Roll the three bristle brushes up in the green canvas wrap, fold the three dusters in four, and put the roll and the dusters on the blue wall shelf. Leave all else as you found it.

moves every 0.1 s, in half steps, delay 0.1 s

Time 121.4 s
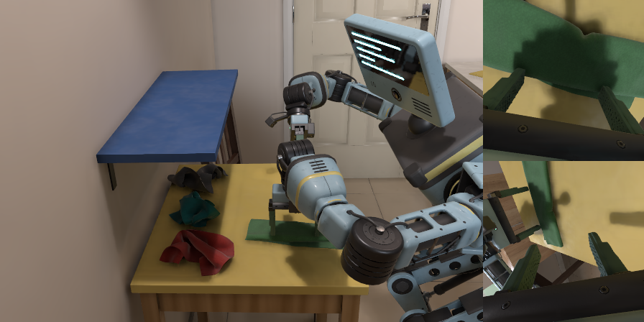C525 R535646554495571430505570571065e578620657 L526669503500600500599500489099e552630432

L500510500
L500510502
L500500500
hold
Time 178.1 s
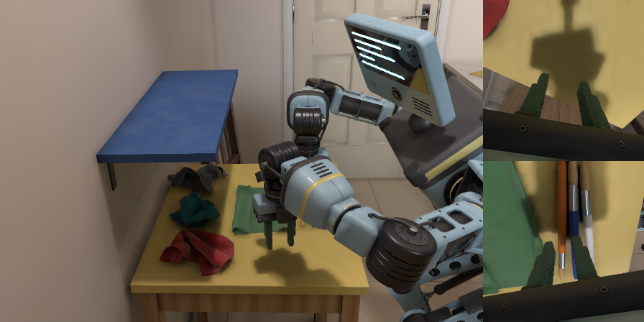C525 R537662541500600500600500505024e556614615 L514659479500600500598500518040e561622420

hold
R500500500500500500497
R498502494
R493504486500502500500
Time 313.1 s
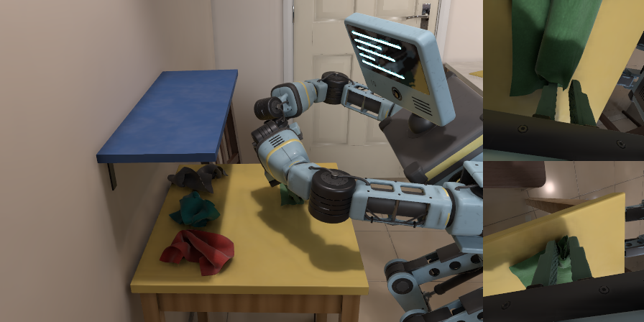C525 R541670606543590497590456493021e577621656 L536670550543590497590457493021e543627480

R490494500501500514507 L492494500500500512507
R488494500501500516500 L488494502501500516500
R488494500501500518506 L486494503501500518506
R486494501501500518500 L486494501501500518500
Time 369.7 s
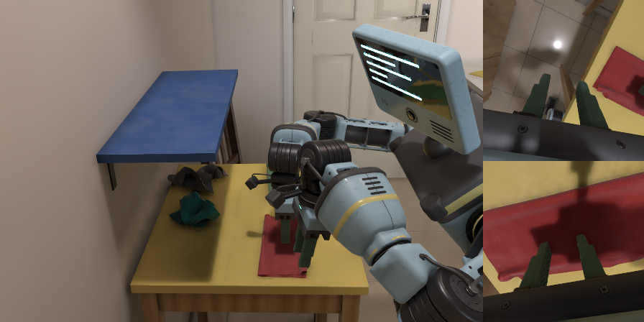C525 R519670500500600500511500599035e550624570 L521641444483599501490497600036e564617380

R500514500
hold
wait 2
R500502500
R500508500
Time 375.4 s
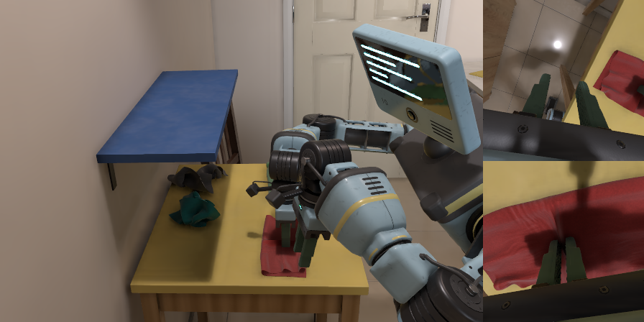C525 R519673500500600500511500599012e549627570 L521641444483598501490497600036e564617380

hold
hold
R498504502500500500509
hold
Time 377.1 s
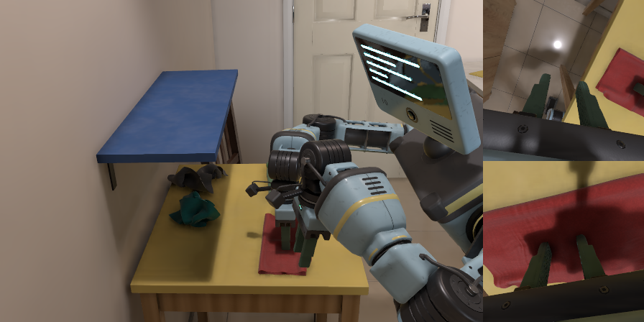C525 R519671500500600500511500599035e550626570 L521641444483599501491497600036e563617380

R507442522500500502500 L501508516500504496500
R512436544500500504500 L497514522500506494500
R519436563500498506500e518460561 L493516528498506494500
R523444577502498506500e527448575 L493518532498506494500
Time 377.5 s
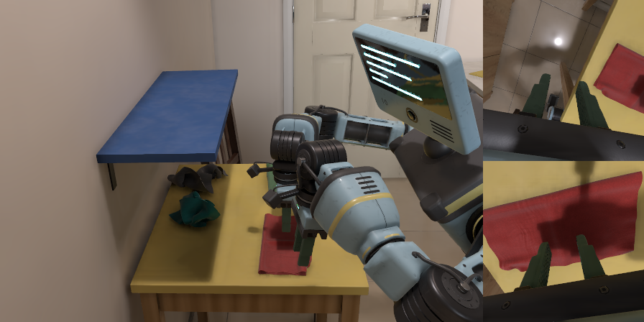C525 R521659507497600500511500599035e552619578 L521643447487599501494498600036e560618384

R525454583502500506500e533458581 L493520534500506494497
R523466585500500506500e533476579 L493520534500506494500
R519470585500498506497 L493518534500506496500
R520476589502498506500 L493520534500506496500
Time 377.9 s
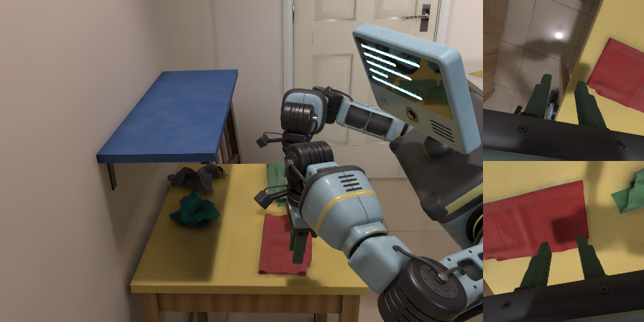C525 R526650524492600500510500599034e559612596 L519647455491600501499499600033e556618389

R520480591502498506500 L493520534500506496500
R518484591502496506500 L495520534498508494500
R518484593502498506500 L495518532498508494500
R520486591500498506500e557502570 L495520530500506496500
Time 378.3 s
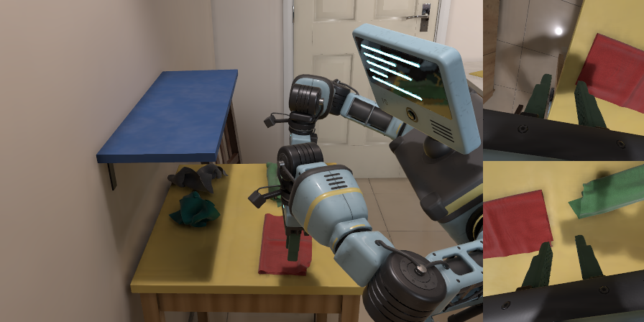C525 R530645544488599501508500600032e569614612 L518652462495600500504500600033e551620396

R522488591500498504497 L495520526500504496500
R524488591502500504500 L497522524500504496500e491504516
R524490589 L497522522500504496500e493502514
R523492579500500502500 L497520518
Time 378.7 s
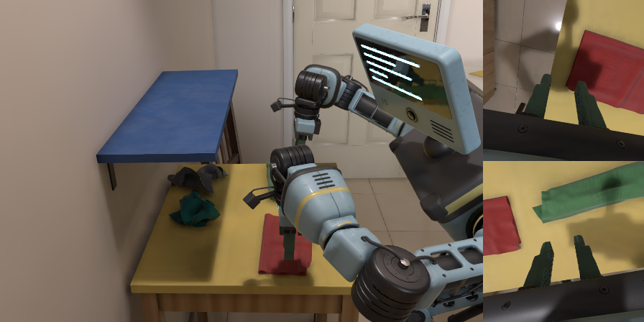C525 R534643561484599501507500600029e579615623 L517656467498600500507500600033e549621399

R519494567500500502500 L496518512500502498500
R514496549 L498514508500502498500
R509498532502500502500 L500510506500502498500
R505500516
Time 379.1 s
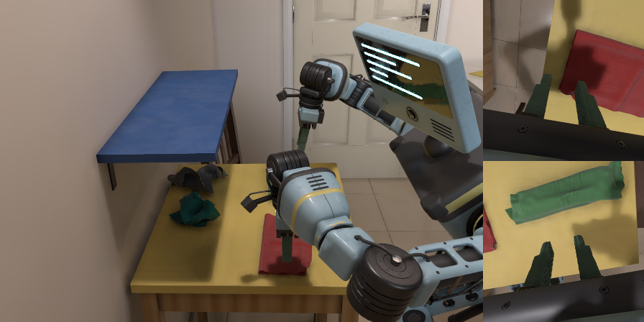C525 R538641576483598501507500600029e591618632 L517660470500600500509500600033e548622402

hold
hold
hold
L496508502500502500500
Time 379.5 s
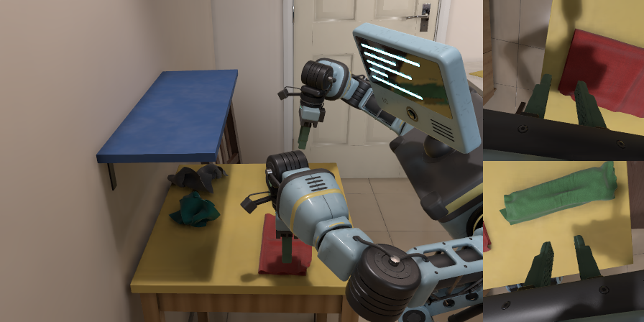C525 R539641578482598502507500600029e591618633 L517660471500600500509500600033e548622402

L492516504
L492528506500504500500
L492534506500506500500
L492540504500506500500
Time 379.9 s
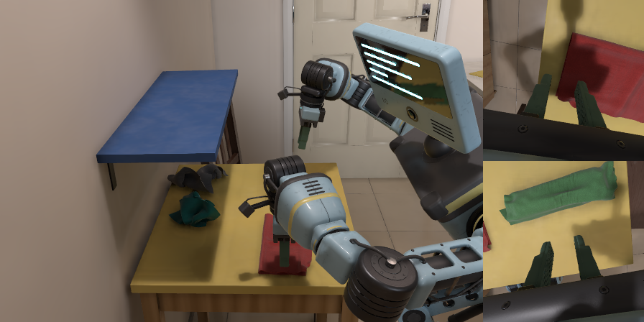C525 R539641578482598502507500600029e591618633 L516665472500600500512500599033e547625403

L494538504
L498530502
L500518500
L500510500
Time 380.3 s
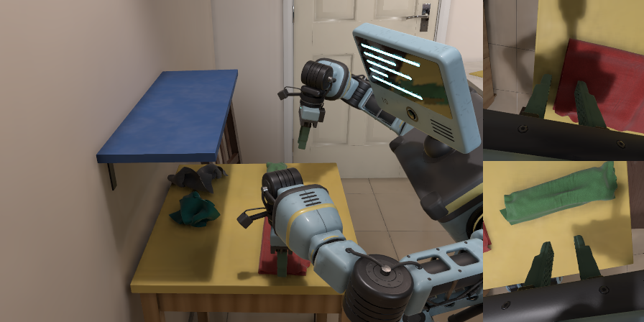C525 R539641578482598502507500600029e591618633 L515671472500600500514500599033e546628403

hold
hold
hold
L500502500502500500500
L500508502508500500500
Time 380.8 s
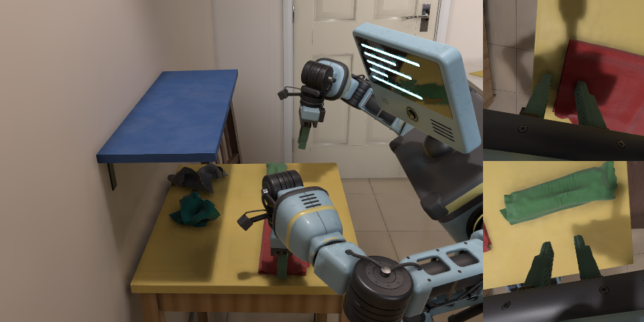C525 R539641578482598502507500600029e591618633 L515672472500600501514499599033e546629402

L500512502510500500500
L500510502
L500508502
hold
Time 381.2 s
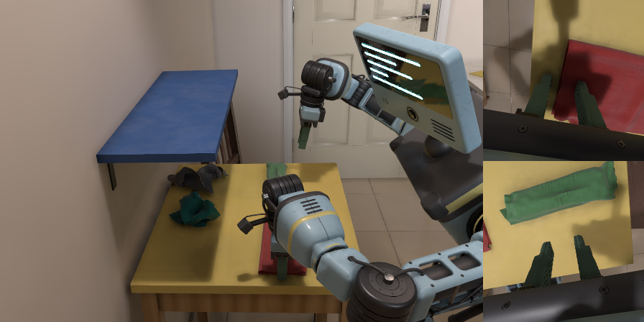C525 R539641578482598502507500600029e591618633 L515673473500600505513495599033e547630401

L500508502500500498495
L500506504
L500506506500500500494
L500506506
L502506504500500500494
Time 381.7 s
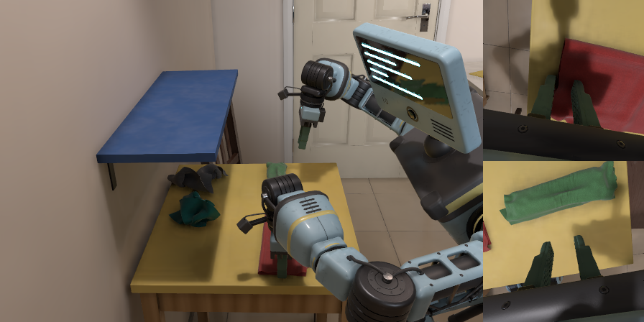C525 R539641578482598502507500600029e591618633 L515673473501600506514494599023e547631401

L502506506
L500508506498500500495
L500506506
L500506504498500500497
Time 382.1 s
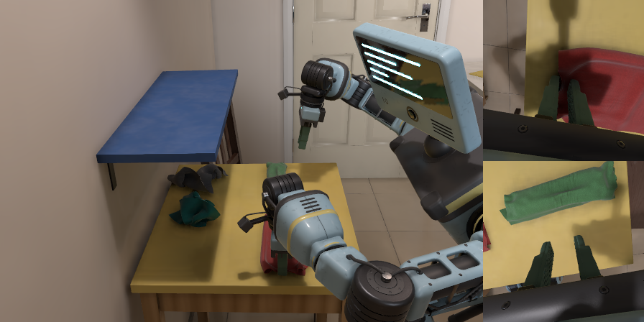C525 R539641578482598502507500600029e591618633 L515673474500600505514495599013e546630402

L500508504
L500506504500500498497
L502506506
L500506504500500500497
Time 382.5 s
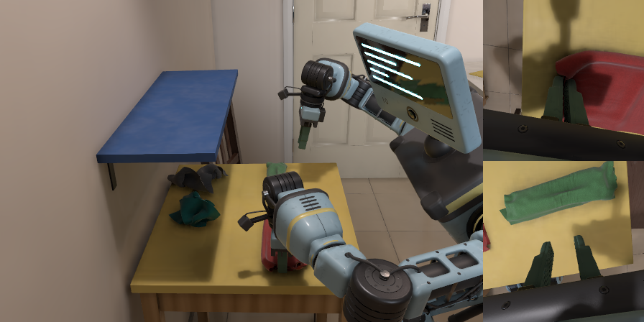C525 R539641578482598502507500600029e591618633 L515673475501600505513495599004e546630403

L500506506
hold
hold
hold
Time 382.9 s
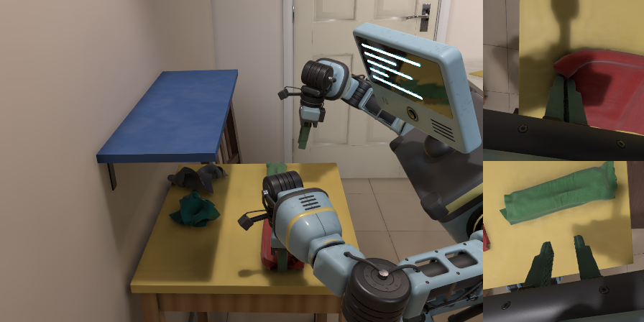C525 R539641578482598502507500600029e591618633 L515673476500600506513494599003e546630403

L500508502500500500504
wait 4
L500494502
L502486504
L502474508504502498500
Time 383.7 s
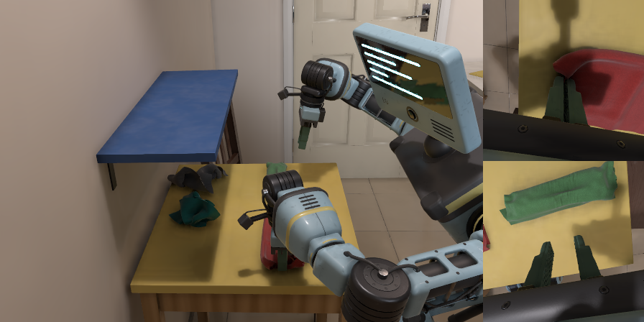C525 R539641578482598502507500600029e591618633 L515672477500600506513494599003e546630404

L502462510506502498500
L501452516506500500500
L503450524506500500500
R500500500 L505454530506500500500
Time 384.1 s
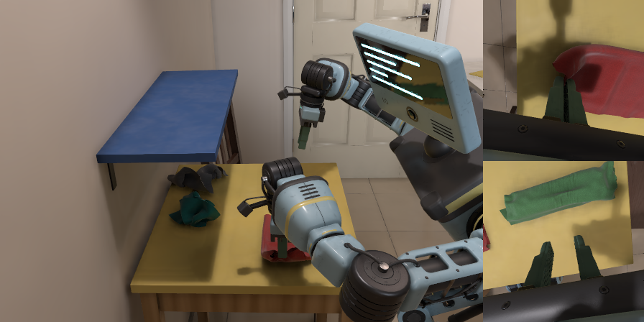C525 R539641578482598502507500600029e591618633 L516663480501599510514490599003e545627406

L505456536506500500500
L506462540504500500500
L506466544e492476538
L506472548e492476542
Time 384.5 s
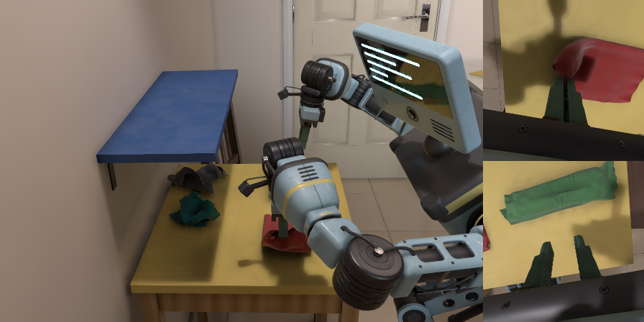C525 R539641577482598502507500600029e591618633 L517654488501599513514487598003e544622413

L506478550e492482544
L506488552e492482548
L506494552498500500500e492486552
L508498552496500500500
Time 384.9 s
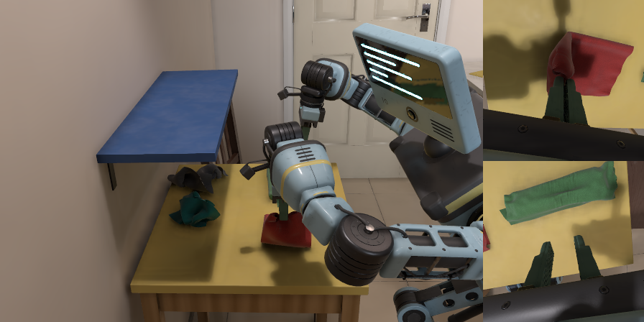C525 R539641577482598502507500600029e591618633 L518651499502599512514488598003e542618423

L508502552494500502500
L506508552494500502500
L506518552494500500500
L506526548494500500500
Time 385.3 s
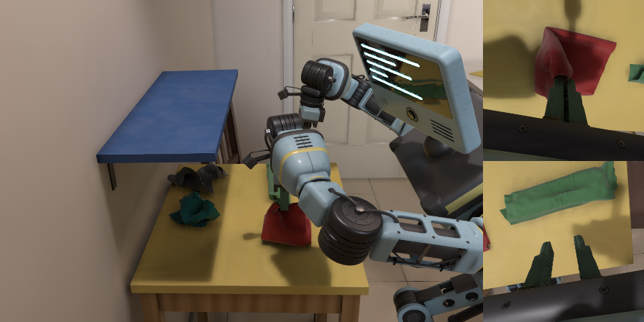C525 R539641578482598502507500600029e591618633 L520652510501600507514493599003e541618435

L506530544494500500500
L506534540496500502500
L506538538496500502500
L505542532494500500500e502510538
